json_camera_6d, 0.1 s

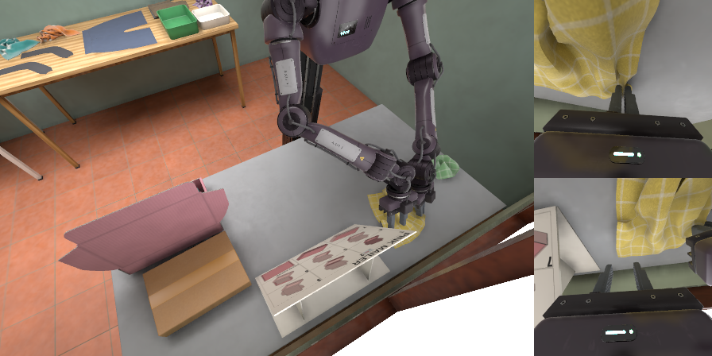R 447 159 839, 22 85 48, 92 -34 18, 37. L 587 129 934, 35 77 53, 73 -58 37, 5. Base. Camera 885, -4 -56 -83
{"right": {"position": [0.447, 0.159, 0.839], "rotation": [-0.318, -0.400, 0.860, 0.922, -0.340, 0.183], "gripper": 0.037}, "left": {"position": [0.587, 0.129, 0.934], "rotation": [-0.593, -0.261, 0.762, 0.726, -0.582, 0.366], "gripper": 0.005}, "base": [0.000, 0.000, 0.000]}

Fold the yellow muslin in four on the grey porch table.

{"right": {"position": [0.447, 0.159, 0.839], "rotation": [-0.319, -0.400, 0.859, 0.922, -0.340, 0.184], "gripper": 0.037}, "left": {"position": [0.588, 0.130, 0.935], "rotation": [-0.594, -0.263, 0.760, 0.725, -0.585, 0.364], "gripper": 0.000}, "base": [0.000, 0.000, 0.000]}
